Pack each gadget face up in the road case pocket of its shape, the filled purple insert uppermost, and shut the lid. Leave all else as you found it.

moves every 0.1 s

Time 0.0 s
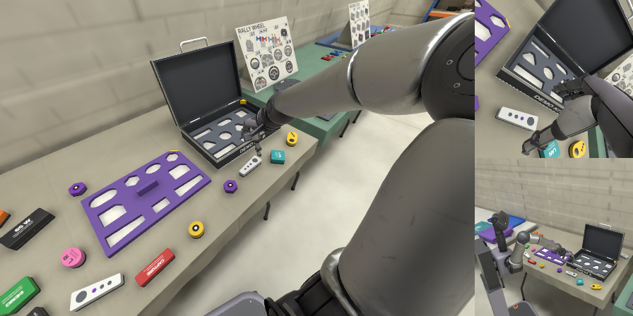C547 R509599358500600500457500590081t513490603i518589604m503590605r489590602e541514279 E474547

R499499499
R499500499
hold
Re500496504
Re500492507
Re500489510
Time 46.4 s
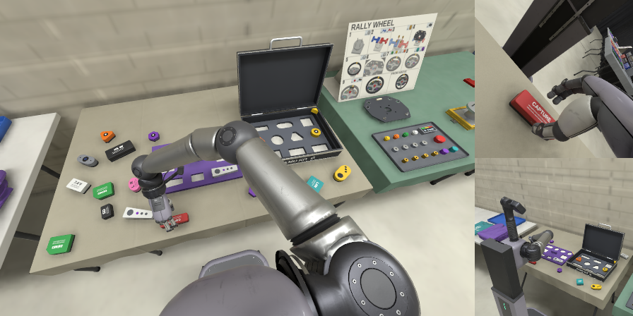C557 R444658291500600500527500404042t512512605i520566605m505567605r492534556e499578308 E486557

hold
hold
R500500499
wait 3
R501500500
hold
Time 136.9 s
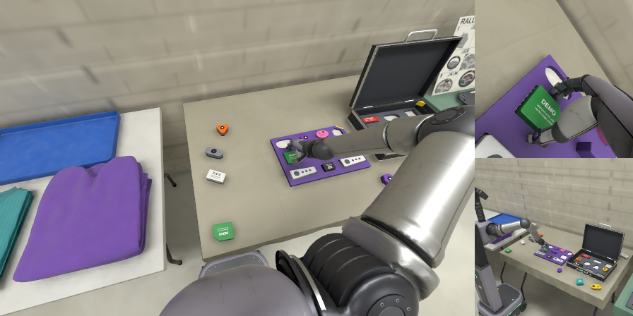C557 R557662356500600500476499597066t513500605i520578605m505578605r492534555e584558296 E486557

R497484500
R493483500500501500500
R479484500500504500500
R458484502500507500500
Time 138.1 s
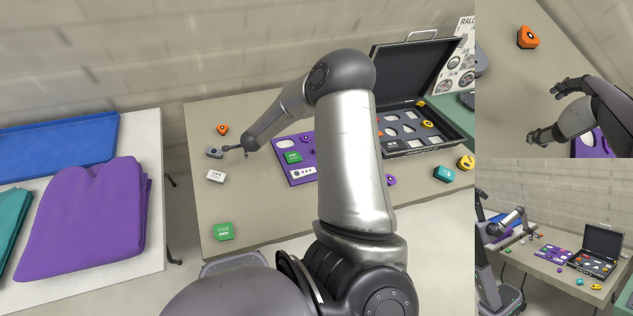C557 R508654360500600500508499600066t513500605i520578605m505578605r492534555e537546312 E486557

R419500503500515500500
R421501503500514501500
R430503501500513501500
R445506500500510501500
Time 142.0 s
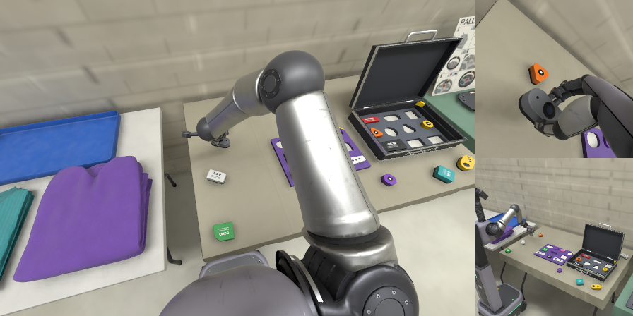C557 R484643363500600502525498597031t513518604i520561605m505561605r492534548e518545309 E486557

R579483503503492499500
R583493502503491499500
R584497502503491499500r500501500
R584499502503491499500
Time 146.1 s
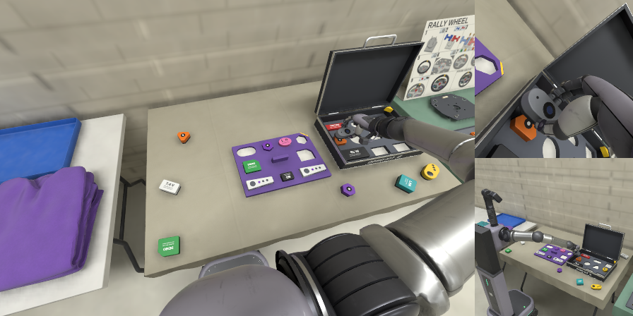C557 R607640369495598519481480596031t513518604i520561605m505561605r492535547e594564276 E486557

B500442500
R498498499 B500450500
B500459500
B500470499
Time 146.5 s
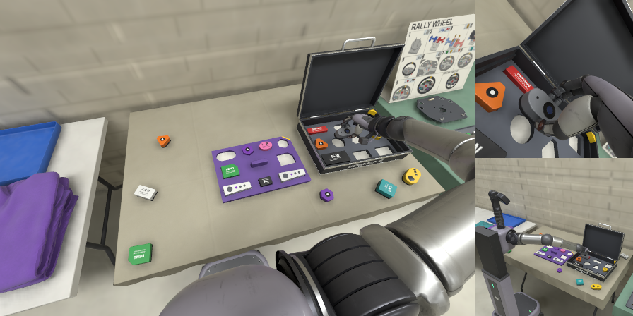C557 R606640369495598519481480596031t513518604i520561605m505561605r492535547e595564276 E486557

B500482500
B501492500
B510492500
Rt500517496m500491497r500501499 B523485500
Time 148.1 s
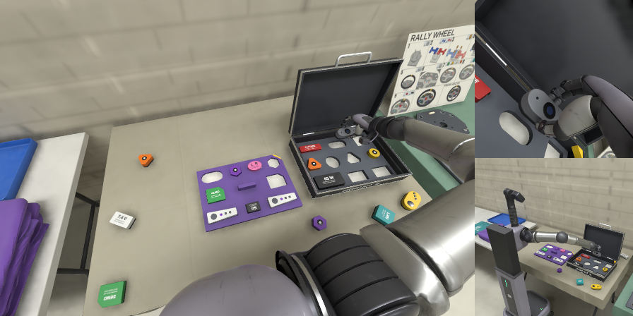C557 R607640369495598519481480596031t511518604i520561605m505561605r492536547e598564277 E486557

R499500499
R501510499
R502521499501501500500t502517496i500491498
R503529499501502500500
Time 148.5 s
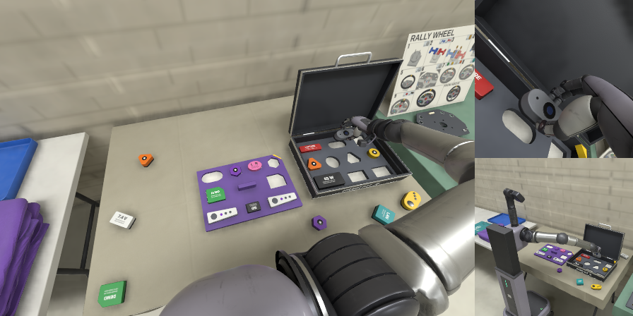C557 R607644369495598519481480596031t512518604i520561605m505561605r492536547e598567277 E486557

R504533499501502500500
R504532499501502500500
R502527500
R501520501
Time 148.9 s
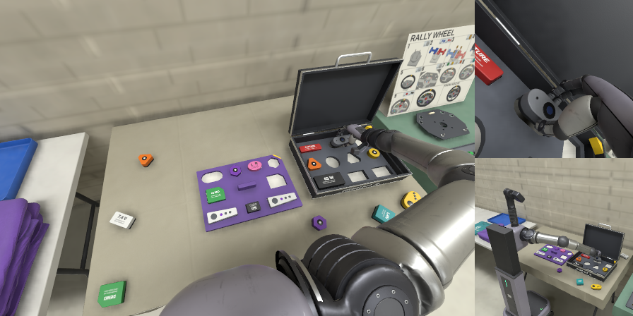C557 R608654369495598520483479596031t512517604i520561605m505561605r492536547e598575279 E486557

R499515502
R498512501
R498508501
Rt503518496
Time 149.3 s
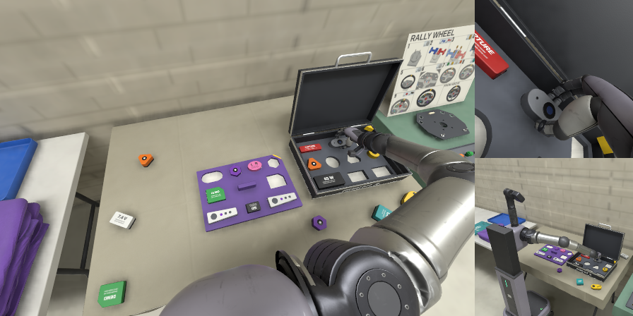C557 R608658370495598520483479596031t512517604i520561605m505561605r492536547e596577282 E486557

R499500500
hold
hold
Rt501512498i499494499m500494498
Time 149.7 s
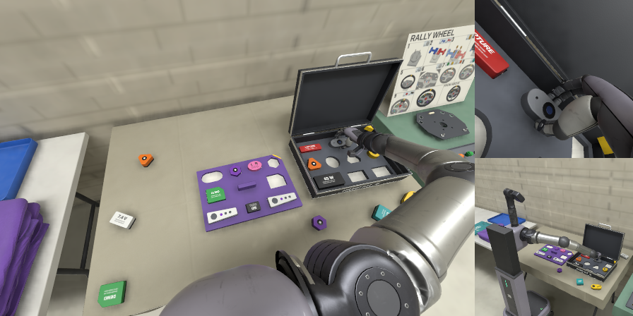C557 R608659370495598521483479596031t513517604i520561605m505561605r492536547e596578282 E486557

Rt500503500i500499500m500499500
Rt500499500i500501500m500501500
Rt500498500i500503500m500503500
Rt500497500i500504500m500504500
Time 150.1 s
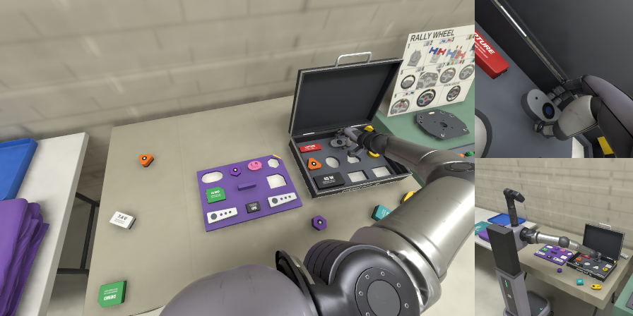C557 R608659370495598521483479596036t512515605i520563606m506563605r492536547e596578282 E486557

Rt500496500i500504500m500504500
hold
Ri500502500r500499502
Rr500498505
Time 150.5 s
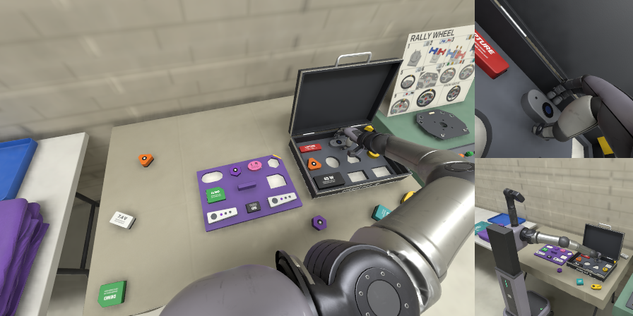C557 R608659370495598521483479596042t512511605i520566606m506566605r492536547e596578282 E486557

Rt501500500r500498505
R499499499r500499504
hold
R499495499r500500502
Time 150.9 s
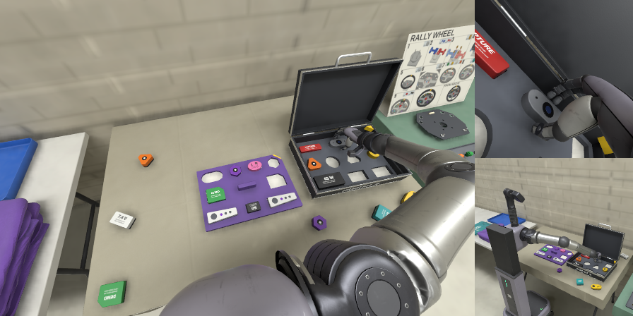C557 R608659370495598521483479596043t513511605i520567606m506567605r492534552e596578282 E486557

R499485499r500500502
R499475498500499500500t500501500r500500502
R497473494499498500500r500500502
R495477490499496500500
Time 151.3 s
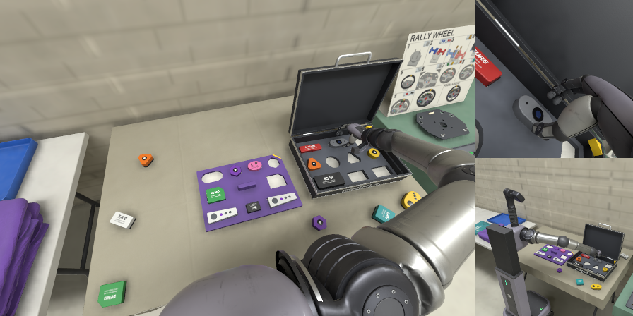C557 R608652369495598520482479596042t513512605i520567606m506567605r492534555e598575279 E486557

R492482487499495500500
R491484487499494500500
R491484487499494500500e503484491
R492484486499494500500e500477495
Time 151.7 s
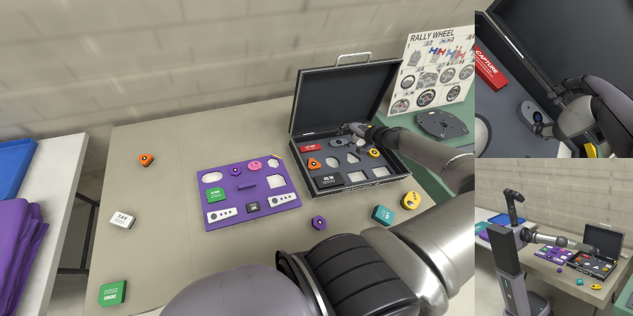C557 R605647365494598519476480595042t513512605i520567606m506567605r492534555e600572274 E486557

R488485476498490499500e497465497
R483488463497485499500e493456498
R478491450497480498500e488448498
R474494440496476498500e485450500
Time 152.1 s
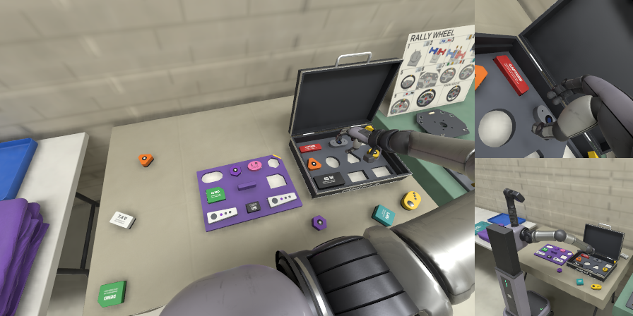C557 R600643353493599515459484590042t513512605i520567606m506567605r492534555e598559273 E486557

R471496434496473498500e483454501
R468498432496471497500e480458503
R466499430496470497500e476461508
R465500430496469497500e472464514
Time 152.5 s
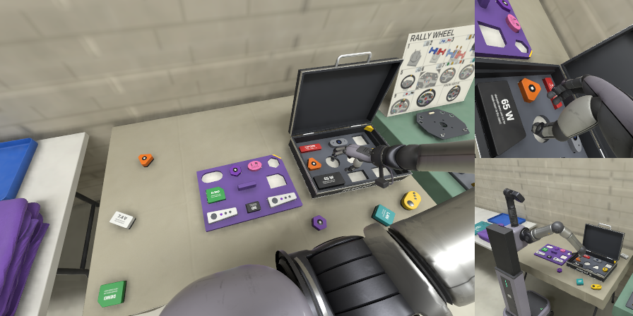C557 R591643334492599509436488576042t513512605i520567606m506567605r492534555e592544273 E486557

R465499429496469496500e467467521
R465499430496469496500e467471521
R465501430497469496500e473477514
R464504430497469496500
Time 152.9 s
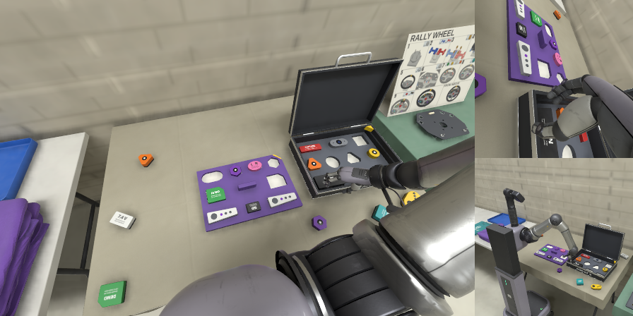C557 R579643309496600503412495546042t513512605i520567606m506567605r492534555e583534278 E486557

R466511432497471496500
R470524440497474496500
R476536453498480497500
R485539471499487498500e526530498
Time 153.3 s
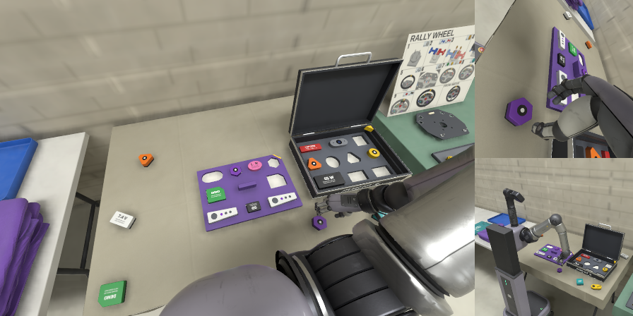C557 R570651290500600501402499521042t513512605i520567606m506567605r492534555e583534278 E486557

R492533486e524529497
R496521495
hold
hold
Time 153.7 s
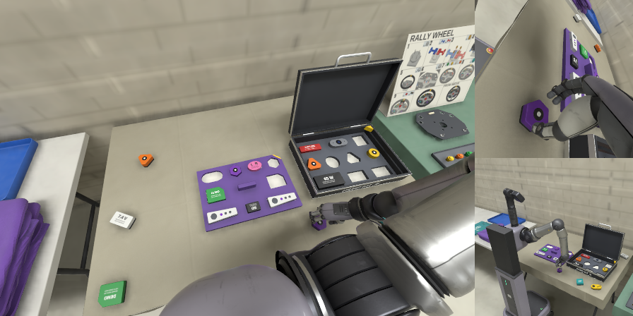C557 R569658288500600501402500518042t513512605i520567606m506567605r492534555e589541277 E486557

R499500500
hold
Rt500498500i499501500m500502500
Rt500492500i499507500m500508500
hold
Ri500506500
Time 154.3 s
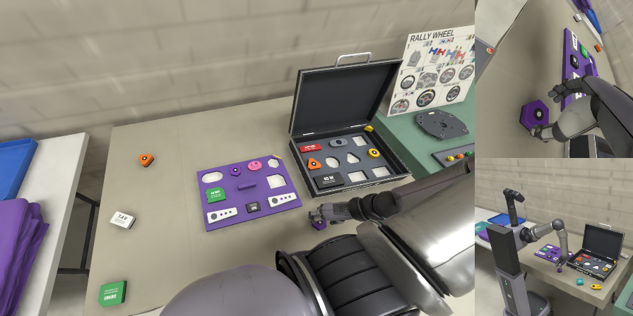C557 R569658288500600500402500518053t513507605i520572606m506572605r492534555e589541277 E486557

hold
hold
hold
R500504500
R500510501499500500500
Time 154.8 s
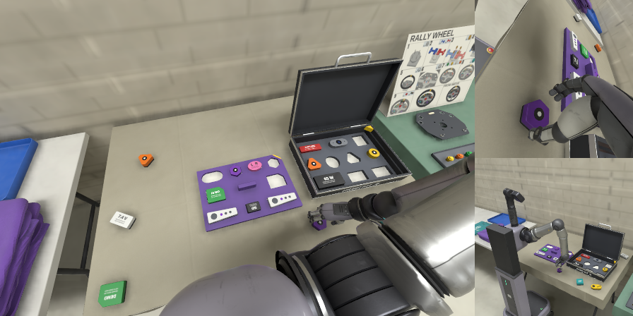C557 R569659288500600500402500518058t513504605i520574606m506574605r492534555e589542277 E486557

R500516501
R500517501
R500514500
hold
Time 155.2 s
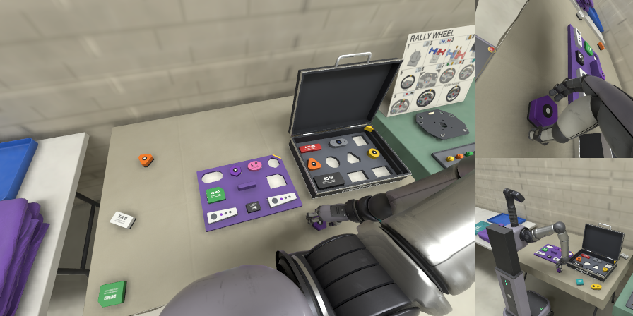C557 R569664288500600499402500518058t513504605i520574606m506574605r492534555e592547278 E486557

hold
hold
hold
Rt500504500i500496500m500495500
hold
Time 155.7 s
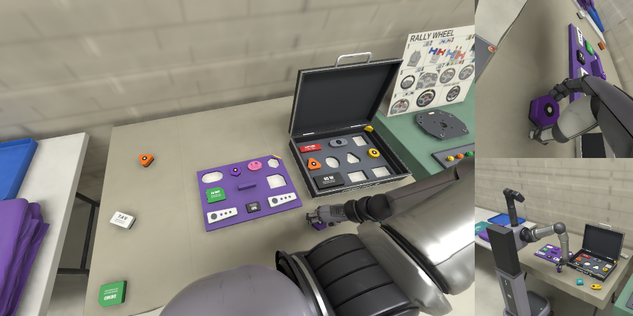C557 R569665288500600499402500518054t513506605i520572606m506572605r492534555e592548278 E486557

Rt500504500i500496500m500495500
Rt500504500i500496500m500495500
Ri500496500m500495500
Rt500504500i500496500m500495500
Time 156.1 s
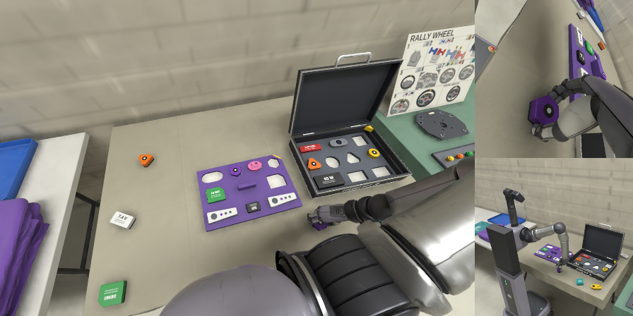C557 R569665288500600500402500518044t513510605i520568606m506566605r492534555e592548278 E486557

Rt500504500i500495500m500495500
Rt499504500i500495500m500498500
Rt499499500i500494500m499500500
Rt500504499i500498499m500498499
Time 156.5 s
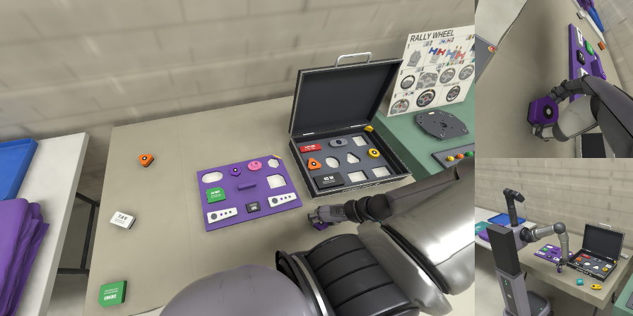C557 R569664288500600500402500518042t512510605i520564606m505565605r492534555e592548278 E486557

Rt501512499i500496499m500494499r500500498
Rt502520497i499494499m500492498
Ri499492499m500492498r500500498
Rt502518497i499490499m499490498r500500498
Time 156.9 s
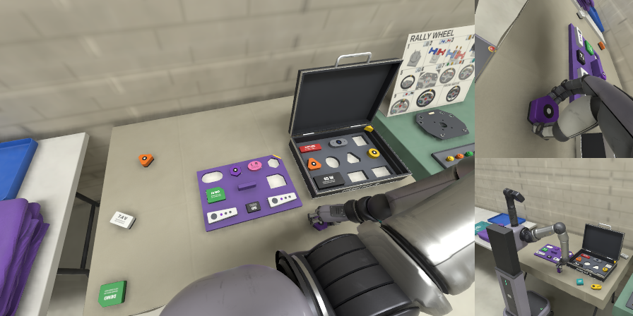C557 R569665288500600500402500518039t513512605i520564605m506564605r492534553e592548278 E486557

Ri499490498r500500498
Rr500500498
Rr500500498
hold
R499496500r500500498
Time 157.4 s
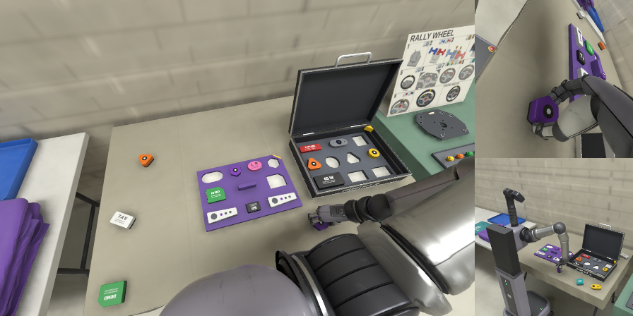C557 R569665288500600500402500518039t514512605i519563605m505563605r492534550e592548278 E486557

R499486500
R496474504500499500500t500518496m500491497r500500498
R490463516500496500500
R482459531500493500500
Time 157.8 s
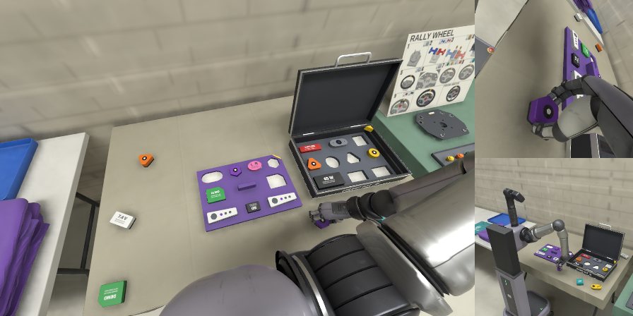C557 R569660289500600500401500517039t513512605i519563605m505563605r492534549e588541278 E486557

R474467547500490500500r500501499e467476522
R468478557500488501500e468489531
R465489564500487501500
R463495567500487500500
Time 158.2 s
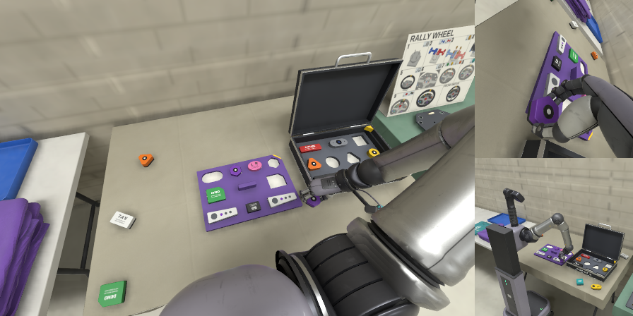C557 R560649307500600500400500504039t513511604i519563605m505563605r492535548e578535287 E486557

R462498567500487500500t501519497i500492499r499501499
R462500567500487500500e465518540
R462501567500487501500e463523540
R462504566500487501500e461528539
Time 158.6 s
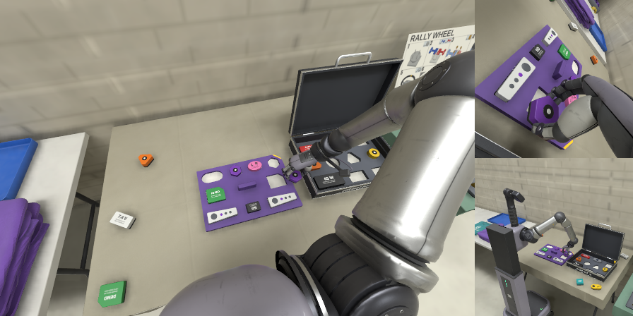C557 R548649329500600499401500489039t513512604i520563605m505563605r491536547e567540300 E486557

R464510563501487501500e464535536
R469517554501489500500
R478523537501492500500
R488524520
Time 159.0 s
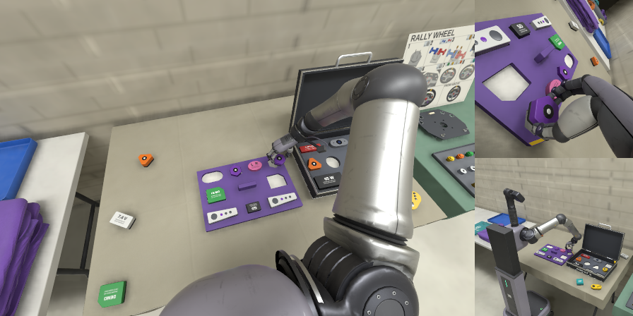C557 R538654347500600498403500476039t513512604i520563605m505563605r491536547e556552311 E486557

R495517507
hold
hold
hold
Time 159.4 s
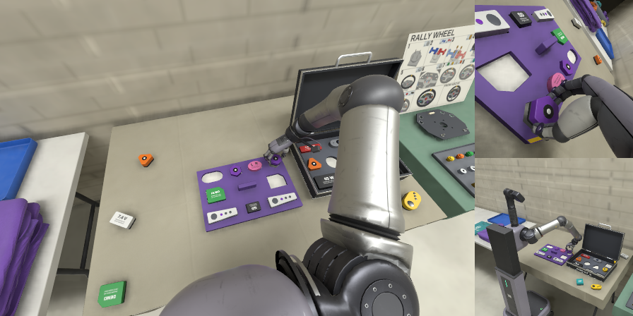C557 R537658349500600499403500475039t513512604i520563605m505563605r491536547e555557313 E486557

hold
hold
hold
R501499499
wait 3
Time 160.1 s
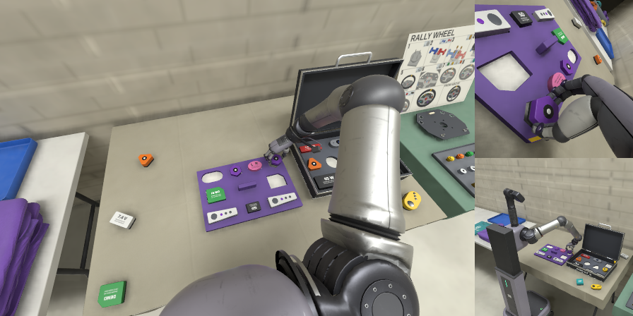C557 R537658349500600499403500475039t513512604i520563605m505563605r491536547e555557313 E486557

hold
R498504499501499500500
R496509499501498500500
R496512499
R498512499501499500500
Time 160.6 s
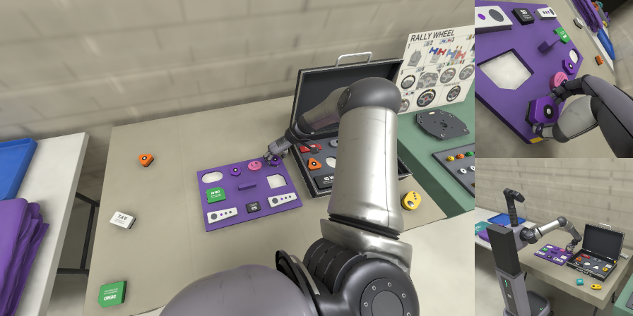C557 R537660349500600500404500474039t513512604i520563605m505563605r491536547e555559313 E486557

R499508499
hold
R499501499
hold
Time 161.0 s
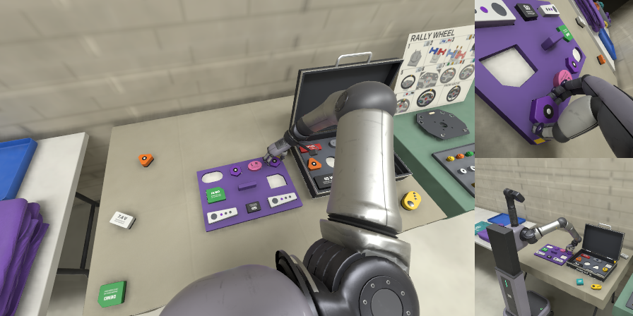C557 R536663349500600500404500473039t513512604i520563605m505563605r491536547e555560314 E486557

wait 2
Rt501514498i499493499m500493498
Rt500505500i500498500m500498500
Rt500499500i500501500m500501500
Rt500498500i500502500m500502500
Rt500497500i500504500m500504500
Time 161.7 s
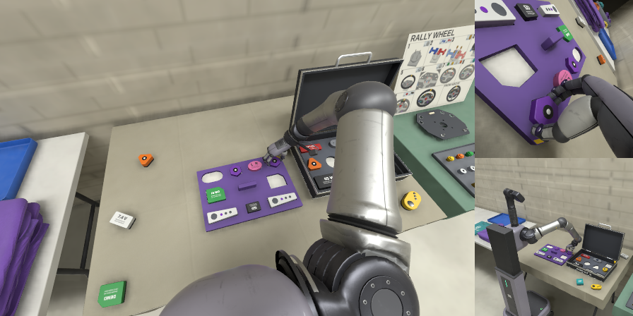C557 R536663349500600500404500473043t513509604i520565605m505564605r491536547e555560314 E486557

Rt500496500i500505500m500504500
Rt500490500i500514500m500514500r500499504
Ri500515499m500517499
Ri500509500m500517499r500500505
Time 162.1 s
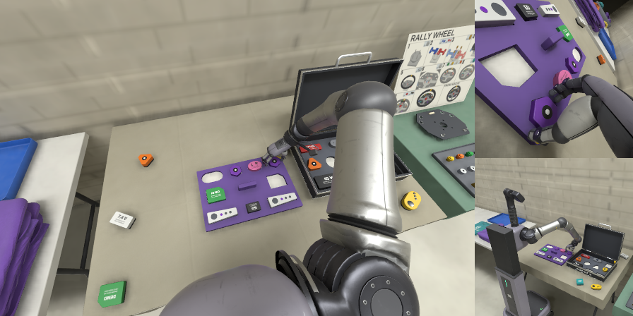C557 R536663349500600500404500473063t513501605i520577606m505576605r491535549e555560314 E486557

Rt500498500m500509499r501499505
Rm500499500
Ri500499500r501499503
Rm500496501
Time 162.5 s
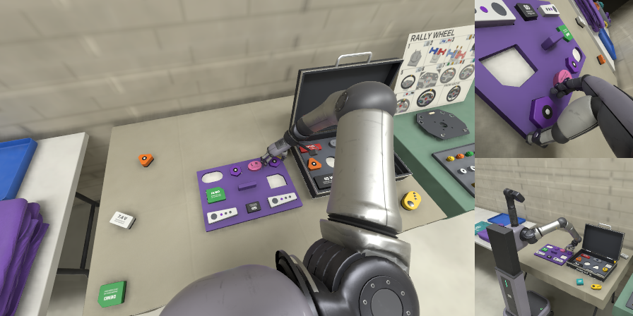C557 R536663349500600500404500473068t513499605i520579606m505581605r492534555e555560314 E486557

hold
R499497499
R499488499
R495476496500498500500
R481468486500490500500
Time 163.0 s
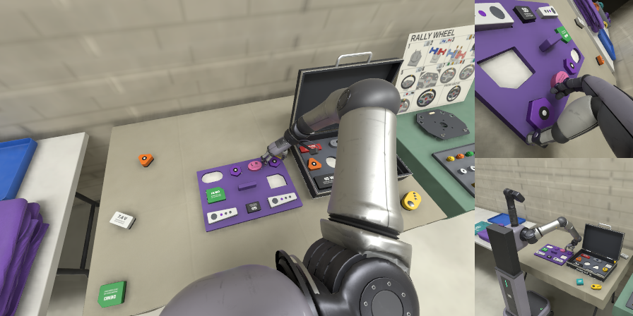C557 R536660349500600500404500473067t513499605i520579605m505579605r492534555e555558313 E486557

R465466475500480500500e478465494
R450474464500472500500e467469496
R441485458500467500500
R437493455499464500500
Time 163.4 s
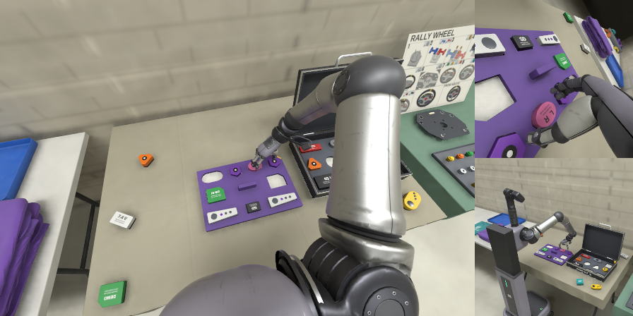C557 R525652341500600501412500453067t513499605i520579605m505579606r492534555e546548311 E486557

R436497454499463500500
R436499453499463500500e447493498
R435499452500463500500
R435500452500463500500
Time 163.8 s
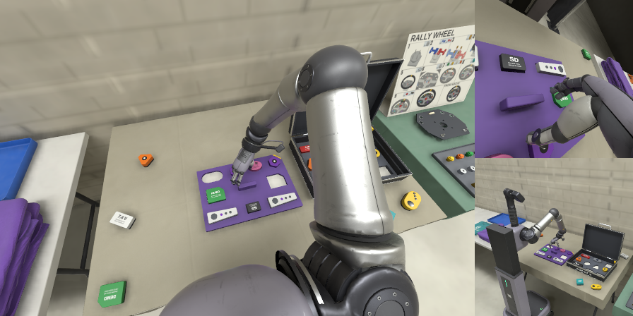C557 R501651325500600500443500418067t513499605i520579605m505579606r492534555e530545311 E486557

R435499452500463500500
R435500452500463500500
R435500452500463500500e447508485
R436502453500464500500e455515488
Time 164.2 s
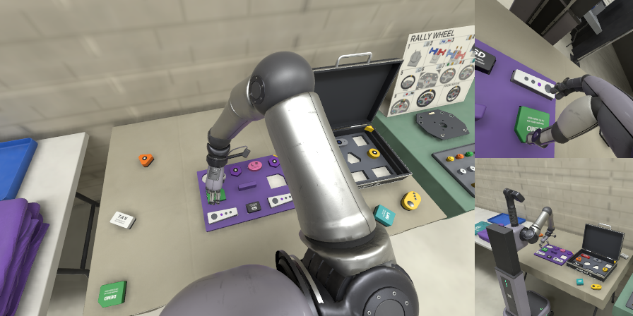C557 R480651310500600500482500402067t513499605i520579605m505579606r492534555e512545307 E486557

R440504457500466500500e463522492
R453509466500474500500e473526497
R468512477500482500500e481526500
R483511487
